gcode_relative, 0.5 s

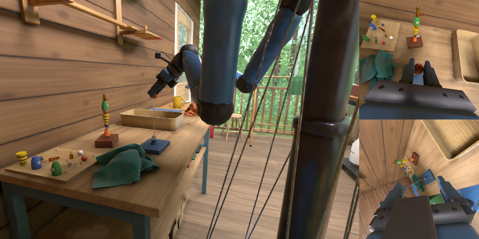R 581 -122 307, 17 77 -62, 0 -63 -78, 94. L 469 162 258, 61 35 -71, 50 -87 0, 26. Base. Camera -250 645 348, 73 -65 -24, -66 -75 2

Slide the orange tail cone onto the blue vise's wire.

T2 G91 G1 X-0.2 Y0.2 Z-70.8 A0.0 B0.0 C0.0 S17.1
